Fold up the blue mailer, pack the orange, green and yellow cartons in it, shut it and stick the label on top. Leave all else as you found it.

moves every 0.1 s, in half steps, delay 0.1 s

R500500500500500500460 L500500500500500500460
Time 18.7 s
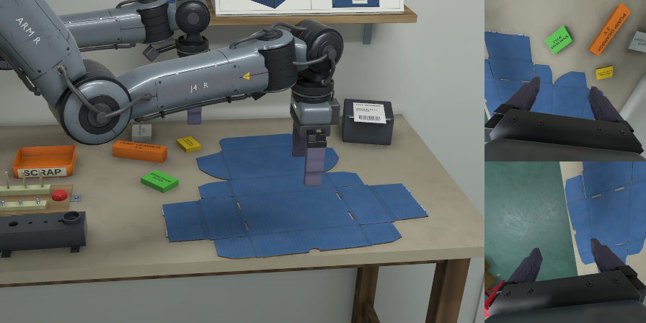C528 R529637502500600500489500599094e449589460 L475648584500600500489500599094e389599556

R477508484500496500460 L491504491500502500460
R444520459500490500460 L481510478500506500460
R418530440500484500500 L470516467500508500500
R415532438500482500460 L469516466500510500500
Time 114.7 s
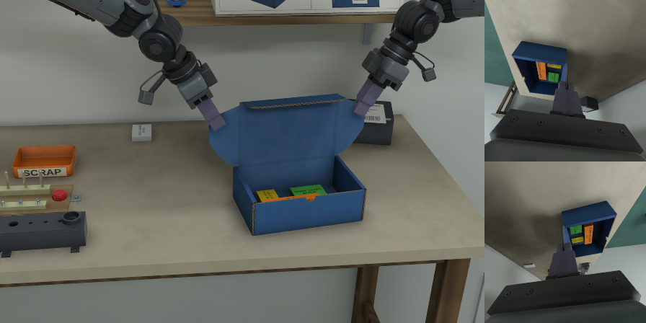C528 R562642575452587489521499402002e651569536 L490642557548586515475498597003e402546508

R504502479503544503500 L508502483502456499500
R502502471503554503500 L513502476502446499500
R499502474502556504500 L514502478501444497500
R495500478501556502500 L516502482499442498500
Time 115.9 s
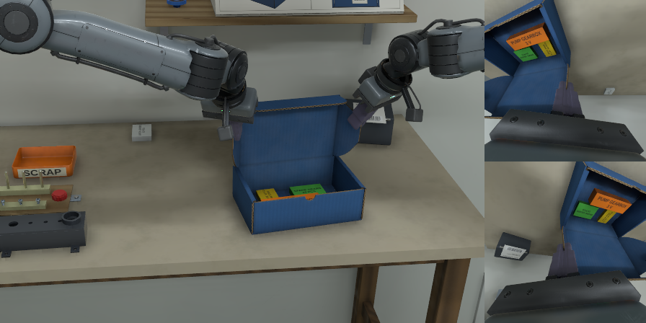C528 R559643563468584544422503438002e638565481 L499643548508584554402497518002e423568483

R483506481509552509500 L528506494511448495500e620550446
R486510480514546511500 L526510490516452497500e622530430
R489516476523538512500 L523514483524460500500e610510428
R498526470535522515500 L516524473537476503500e585492431
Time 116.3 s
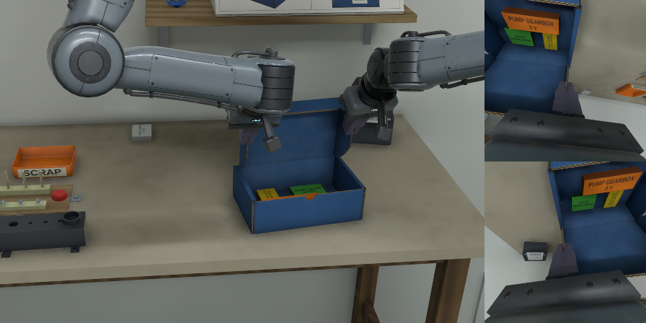C528 R556645559483579559404500472002e619564468 L504644546486578561402499479002e449579472

R504534465546506514500 L511534466546492510500e571484435
R510540463552500514500 L510540465552498514500e581486446
R508542470551500512500 L510542469552500514500e599492466
R506538480544498511500 L506538475545502513500e603498491
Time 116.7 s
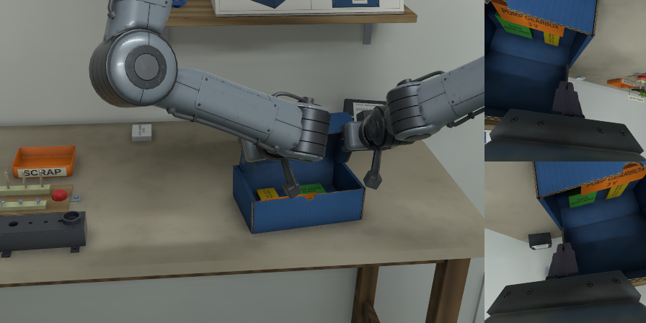C528 R556651552482553583402497481002e617563467 L507651540475553581405503469002e467577458

R505532487536498508500 L503532483538502511500e605502514
R504528489532498508500 L503530488531500510500e609506532
R501518493520500504500 L504520489520500506500e578502531
R500506496
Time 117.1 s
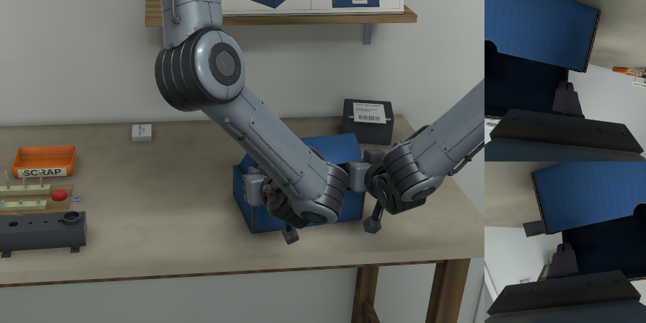C528 R557659548478524595402496478002e607571472 L508658535473524593404504471002e489578460

hold
hold
L500500500500500500512
hold
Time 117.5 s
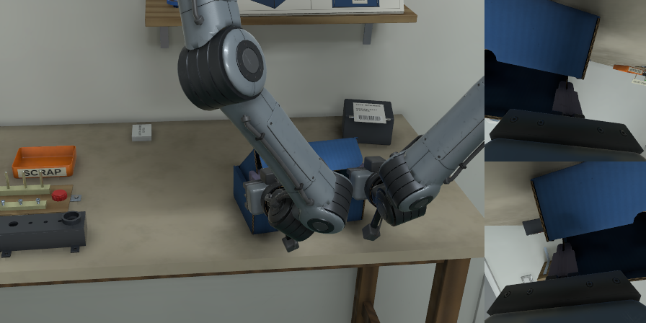C528 R557659547479521595402496479002e604572473 L508659535473521594404504471002e493578462

hold
hold
L502498495
L511492462e515482476
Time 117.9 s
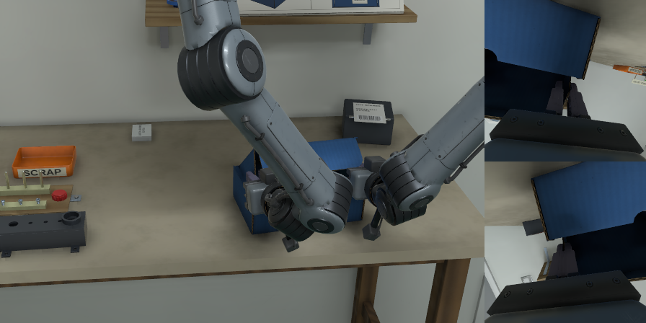C528 R557660547478521595402496479002e605571473 L508659535473521594404504471014e493578462

L519482421498502501538e527464448
L523472404495508504500e504458437
L518464413493516510500e469460435
L506458445488526517500e409466434
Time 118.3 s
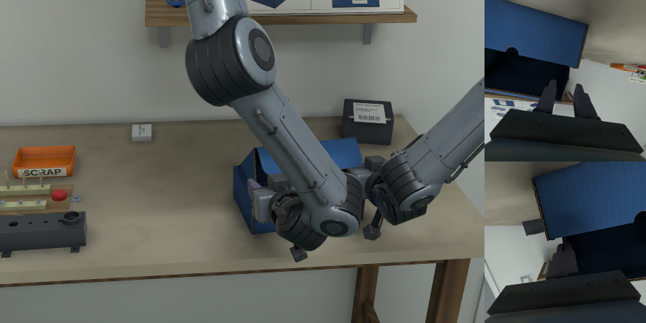C528 R558659547478521595402497478002e605571473 L512656521475522594404502474042e496571453

L502454471479538522500e354470445
R498500501501500502500 L502452486476546524500
L507452490475550527500
L514458502473552528500
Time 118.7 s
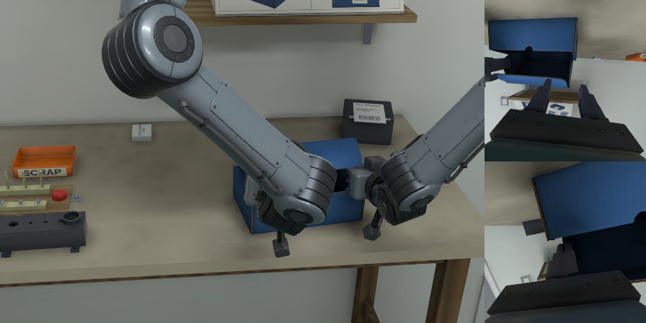C528 R557659547478521595402496479002e605571473 L513646513496533594401486500052e468564442

L520466515471554528500
L527476530473554528500
L533486540473552528500e433496537
L539494548474552529500
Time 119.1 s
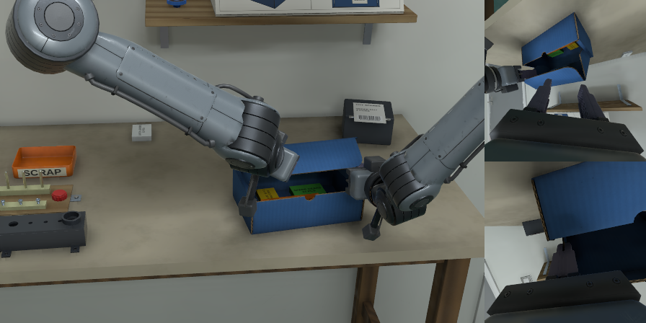C528 R557660547478521595402496478002e605571473 L517639515522554581415470543052e441560447

L541498552474552529500
L541500556473552528500
L543500555473552528500
L537506549476546524500
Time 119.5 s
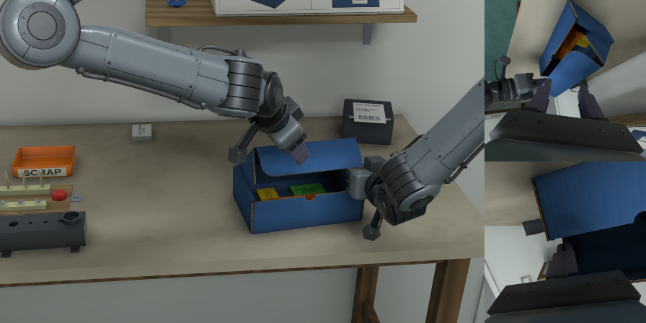C528 R557659547478521595402496478002e605572473 L526638526535575556446467577052e435564457

L528516542479538521500
L514528531484524514500
L504536518
L497530508498502501500
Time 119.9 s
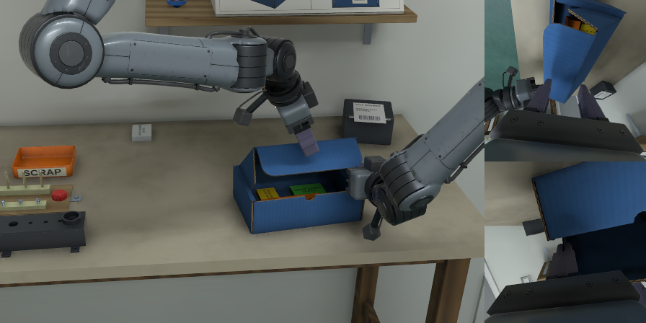C528 R557659547478521595402497479002e605571473 L532641536535587534475474593052e439574469

L498514501
hold
hold
L500500500
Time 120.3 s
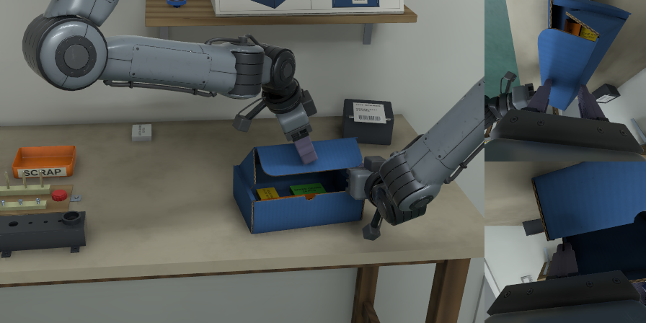C528 R557659547478521595402496479002e605572473 L532645537535587533476474594052e440575470

hold
R500500500500500500512
hold
hold
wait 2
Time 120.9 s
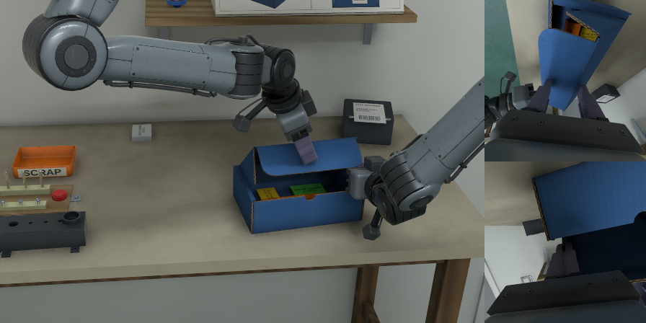C528 R557659548478521595402497479012e605571473 L532645537535587533476474594052e440575470

hold
R502498495
R508492470
R513488446497498499500 L497502499
R516490442489494496500
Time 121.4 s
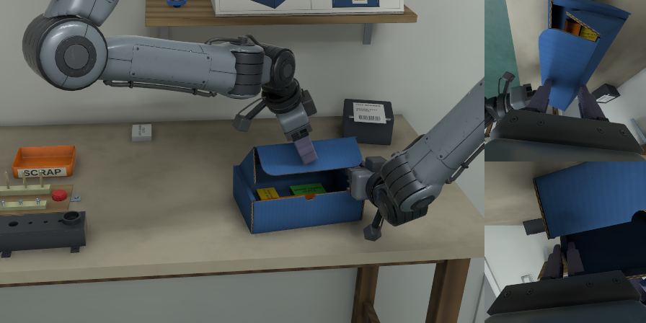C528 R558659545478521595402496479014e605570471 L532645537535587533476474594052e440575470

R521492460481492493500 L499500498
R532504494478490490500
R534518522477488488500e565484508
R521526537478490490500e547498516
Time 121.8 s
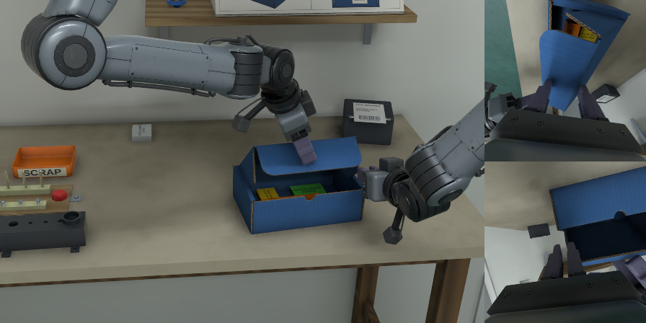C528 R563658537474534591404498474014e616564467 L531645536535587533476474594052e439575470

R502528530481492491500
R494526516489494496500
R496522506 L498504501
L497514508
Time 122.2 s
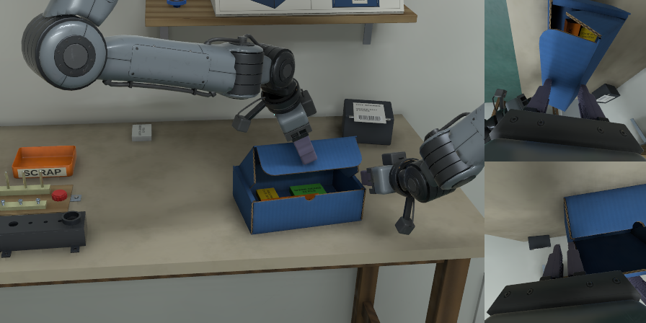C528 R565663543471547584405500468014e623565470 L532645537535587533476474594052e439575470

L494526516500502500500
L496530520
L495532518
L495532513
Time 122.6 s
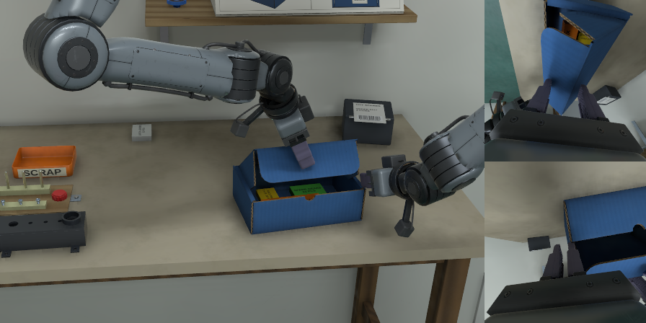C528 R565664543471546584405499467014e622565471 L531649539536587533477474594053e440576472

L496534506
L499534498
L500532496
L500520496500500500497
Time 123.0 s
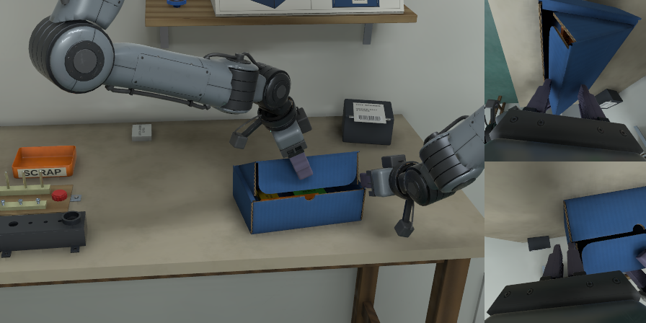C528 R565664543471546584405499467014e622566471 L531656540536587533477474594053e441577473

L499508498498500501508
L499504498498500501500
hold
hold
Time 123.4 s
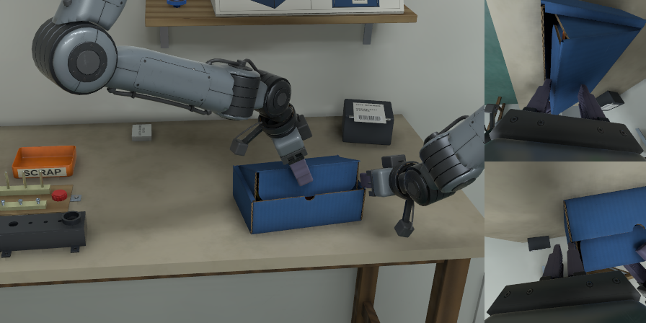C528 R565664543471546584405499467014e622566471 L531658540536587533477474594053e442577473

hold
hold
L499510494498500501527
L501518488
L503520488
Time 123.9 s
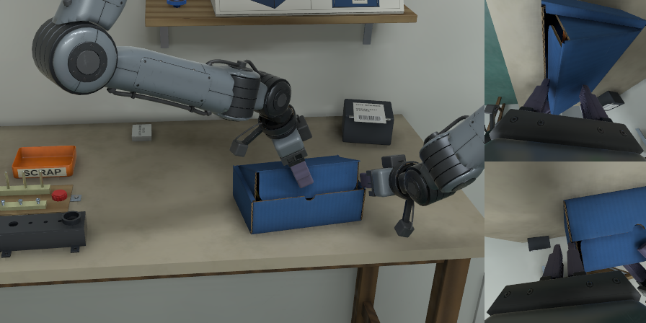C528 R565664543471546584405499467014e622566471 L531659539535587533477474594066e442577473

L503520488
L504522485
R502504499 L503522483
R504494498 L503520483
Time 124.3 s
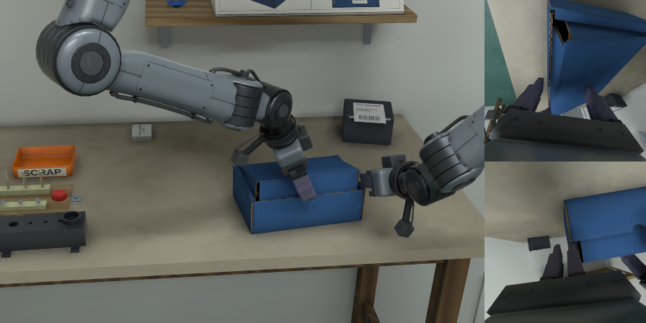C528 R565664543471546584405499467014e622565471 L531663537535587534477473594080e444578473

R507480497 L504522485
R523468492 L505522491
R534466489 L504520494
R527480492 L502518495
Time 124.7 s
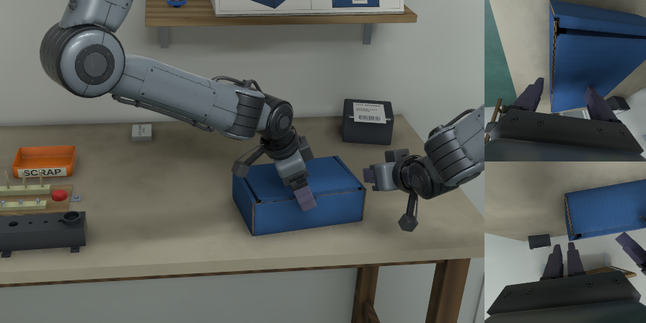C528 R567660542471547583405500467014e626562469 L532667535535587533477473594080e445578473

R510492498 L501516497
hold
hold
hold
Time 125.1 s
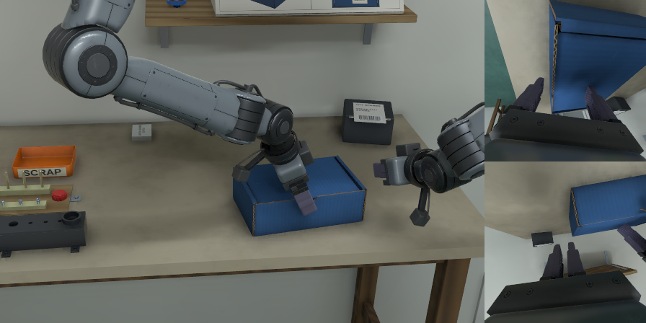C528 R571657541471547583405500467014e629560468 L532669535535587535477472593080e446579473

hold
R507502541495506524500 L500480496
R517502580493512547508 L500448496495498498460
R520500598493514558500 L500432511496486495460
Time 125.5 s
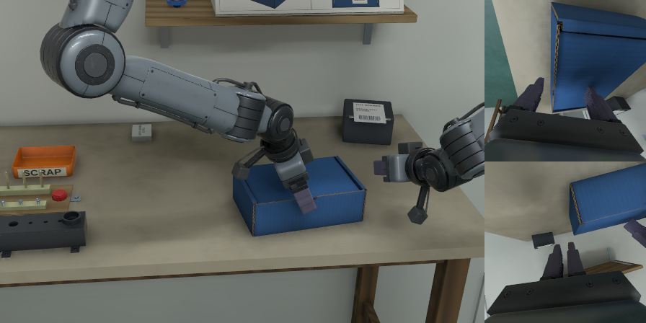C528 R572658547468545584405488471014e630560469 L532666534535587534477473594080e445578472

R519500595491512559500 L495442522493470494460
R518502593491512559500 L491462533490454492500
R521502594491514559500 L487476545491444489460
R519502595491514559500 L484484551491440489460
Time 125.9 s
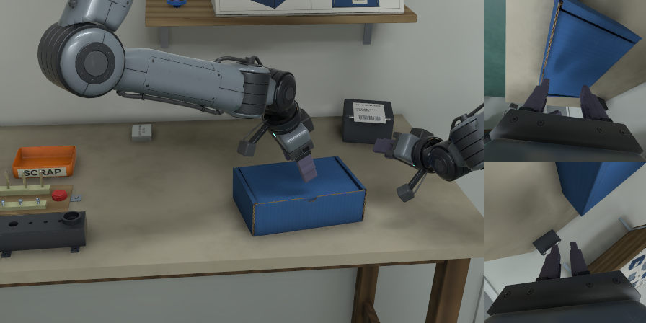C528 R576658568459533585418446482022e632567478 L530655540531588537451481585053e445577468

R518504593491512559500 L484486551489440490460
R518506593491512559500 L486486550489440490460
R519510590491514557500 L485484549489438490500
R517518587491514557500 L483484549489438490500
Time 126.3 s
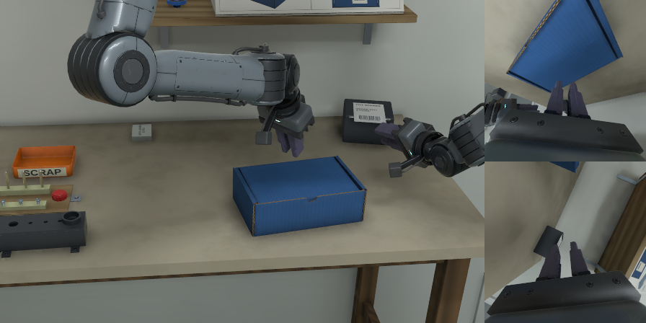C528 R580659588456519588448415493022e628575489 L527651551520589541417492556007e456579466

R517524587492514556500 L484486547490444492500
R516530585492514556500 L492492530493466494500
R513532577492512554500 L498498510499488498500
R507522545493506534500
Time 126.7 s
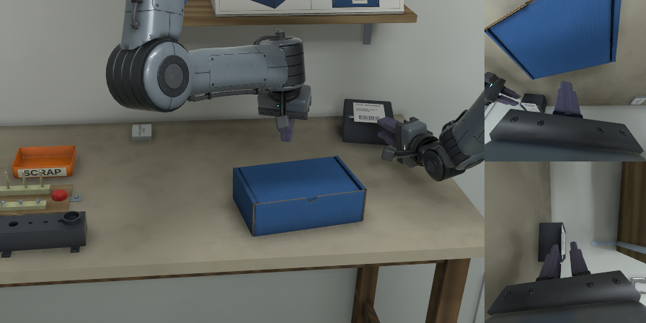C528 R584665607460506591489401501022e617585505 L524649559511591541403501526000e469582467

R504508514498502510500
hold
hold
R490502518
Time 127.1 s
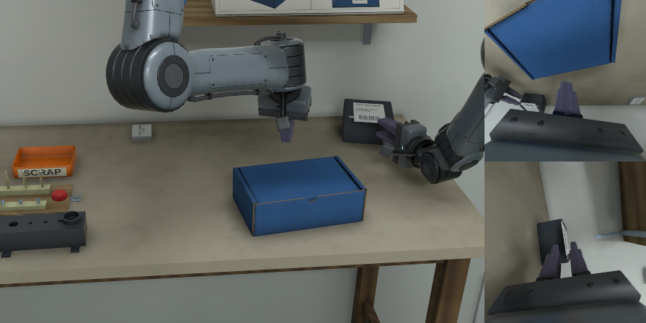C528 R585666611461503592499400503022e613587514 L524649559511590541403500526000e469582467

R484502533500500500492
R483500536 L499500503
R485502531
R488502527
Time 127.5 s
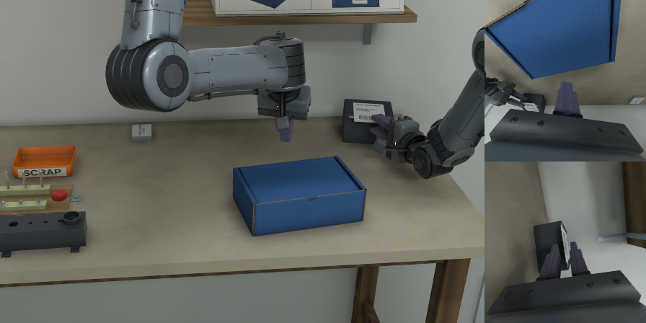C528 R582667617461503592499400503022e612588518 L524649559511590541403500526000e469582467

R489500525500500500492
R493500514
R497502503
hold
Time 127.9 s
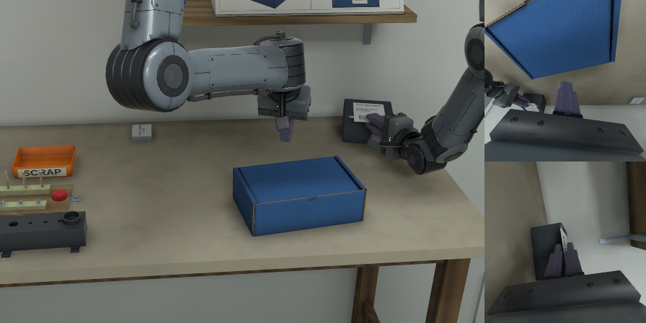C528 R580667621461503592499400503010e610589523 L524649559511590541403500526000e469582467

R500500500500500500496
hold
R500500500500500500497
hold
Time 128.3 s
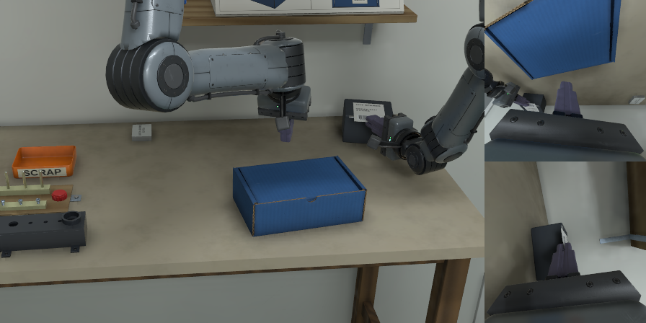C528 R580667621461503592499400503000e610589523 L524649559511590541403500526000e469582467

hold
R499492487
R498480472
R496464458
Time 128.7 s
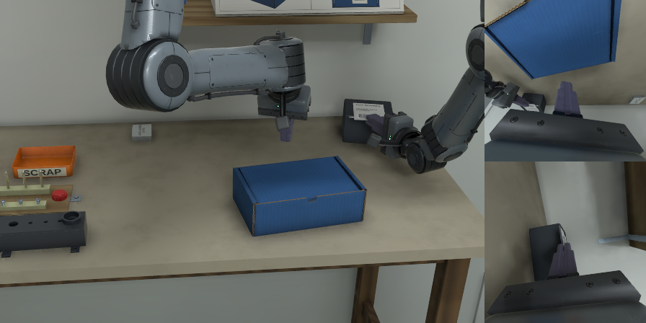C528 R580665620461503592499400503000e610589521 L524649559511590541403500526000e469582467

R495446460
R492440464e528478421
R487446456500498500500e528476430
R473464435499492498500e519474436
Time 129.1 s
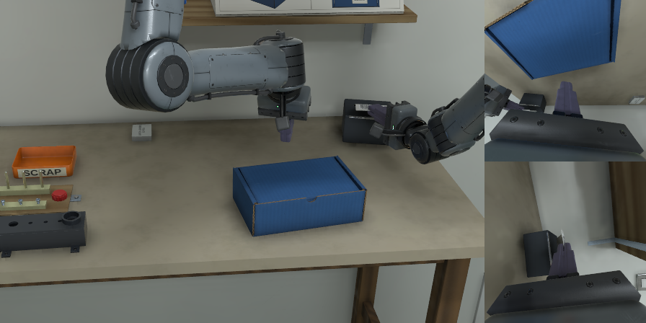C528 R578654611461504592499400503000e615585504 L524649559511590541403500526000e469582467

R458482418499488498500e514476443
R451496410499486498500
R450502409498486501500
R450504409498486501500
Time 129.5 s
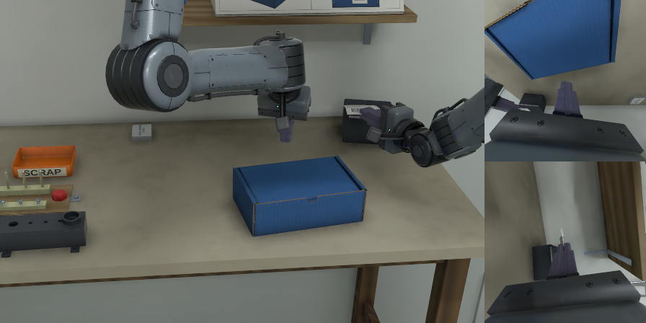C528 R569651593453506588497400505000e618580491 L524649559511590541403500526000e469582467

R448504409499484498500
R449504411499484498500
R451502410497486499500
R448504409497486499500
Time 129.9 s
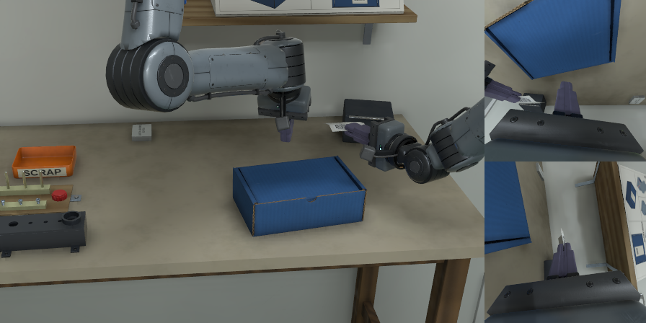C528 R558652573444507582496400506000e620576484 L524649559511590541403500526000e469582467

R448504409499486498500
R449502411499484498500
R450504409497484499500
R451504410497486499500
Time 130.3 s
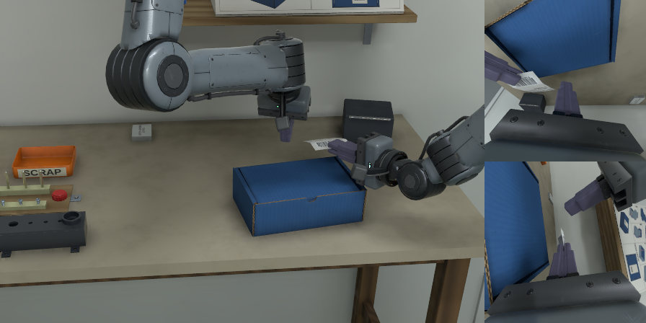C528 R546652553435509575494400507000e621572479 L524649559511590541403500526000e469582467

R453502416497486499500
R471502450
R491502484
hold
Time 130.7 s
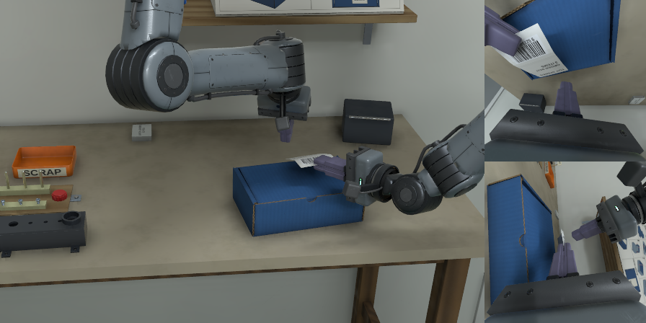C528 R538653539430511570493401508000e620571476 L524649559511590541403500526000e469582467

hold
R500520500 L529530500
R498540501 L553560500
R499542503 L547566501
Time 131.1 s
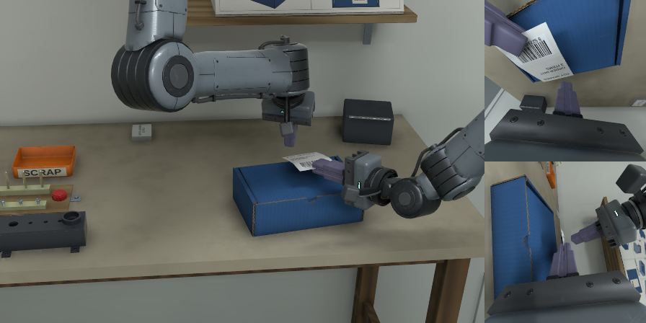C528 R538656539430510570493401507000e619572477 L528654559511590541403500526000e471582468

R498534501 L522560499
R497520499 L504548498
R500508500500498500512 L500530500
L502514499
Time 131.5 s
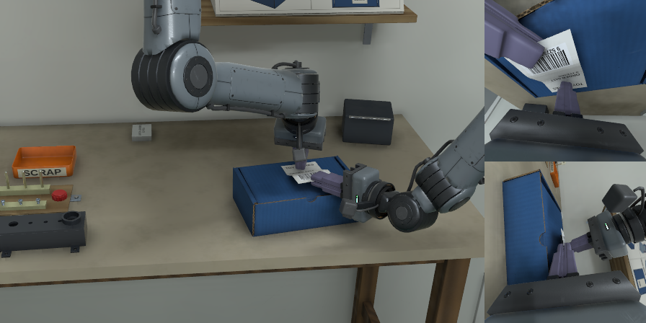C528 R538662539429510570493401507000e615576482 L533665559511590541403500526000e477584471

hold
hold
hold
hold
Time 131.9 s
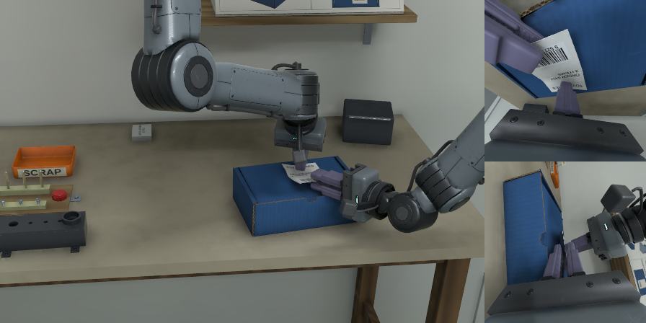C528 R538662539429510570493401507012e615576483 L533665559511590542403500525000e477584471

R505498498
R518496485
R533492470
R543488463
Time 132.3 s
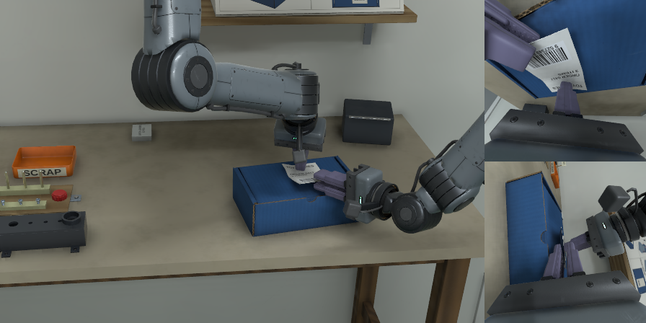C528 R540661537429510570493401507012e616576482 L533665559511590541403500526000e477584471

R549482467 L502506499
R563468478 L502492495
R578454489500502500540 L505478487
R586448492500502500540 L512478464
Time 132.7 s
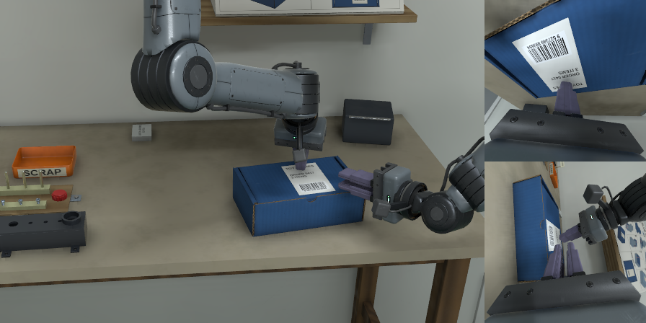C528 R552656531429511570492401507012e624569477 L533664558511590541403500526000e477584471

R579450495500500500540e562446483 L516494442
R549468496500500500540e541468494 L511510456
R515488500501500502540e513490499 L504520485
R497498503501500502540 L496522502
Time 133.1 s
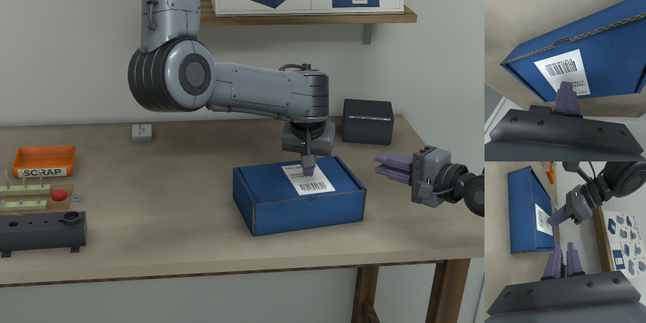C528 R566647530429511570492401508012e636559472 L536664549511590541403500526000e476582466

R496502502502500499540 L498518501
R499502498502500499531 L502512499
hold
hold
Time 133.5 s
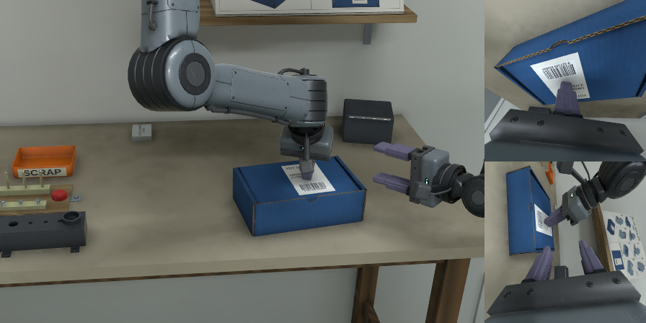C528 R565647530429510570492401507052e636559472 L535666549511590542403500526000e476582466

L501508497
L502492495
L505478487
R502500499 L511480462e494490481
